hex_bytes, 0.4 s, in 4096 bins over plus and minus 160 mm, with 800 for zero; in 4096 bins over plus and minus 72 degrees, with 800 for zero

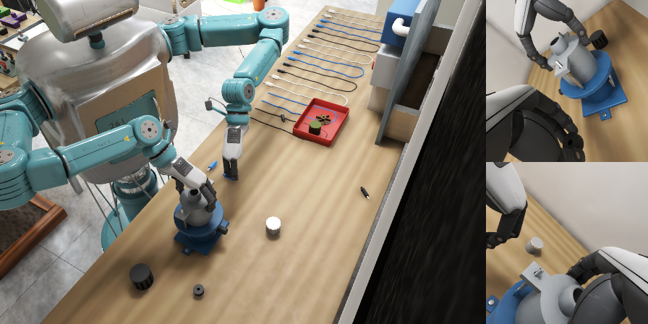R -143 772 597, 0 100 0, 87 0 -50, 73, tips 15 3 124, 22 90 126, 4 91 126. L -56 808 721, 0 100 0, 9 0 100, 18, tips 14 -29 124, 21 -62 125, 4 -62 125. Camera 920, -2 73 68, 100 3 0

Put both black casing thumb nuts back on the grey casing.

8027F777B8008008002A77FF7977FE80184F8007FE845800800800800800800800F7E80C81E80680B7F280A800800800
